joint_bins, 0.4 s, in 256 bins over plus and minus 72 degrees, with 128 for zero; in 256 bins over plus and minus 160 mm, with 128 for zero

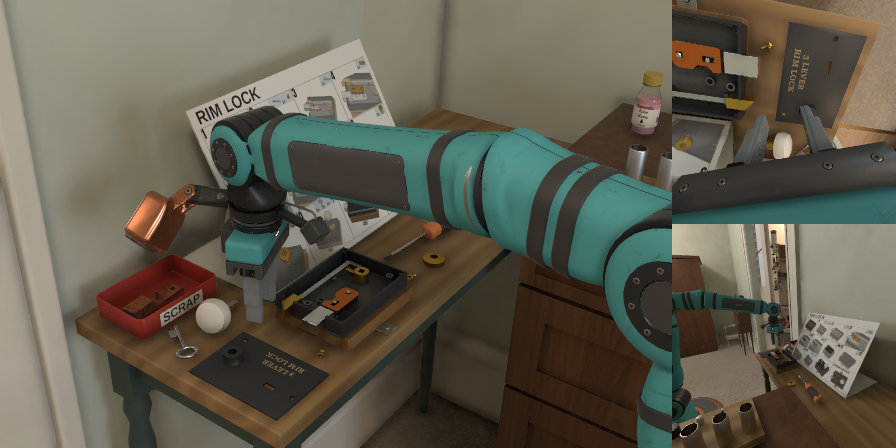R joints -20 6 97 0 77 -32, 680 219 78, 0 0 -100, -79 62 0, 41. Base. Camera -200 497 725, 79 -35 -50, -40 -92 1

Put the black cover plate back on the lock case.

123 130 131 128 123 81 95 128 128 128
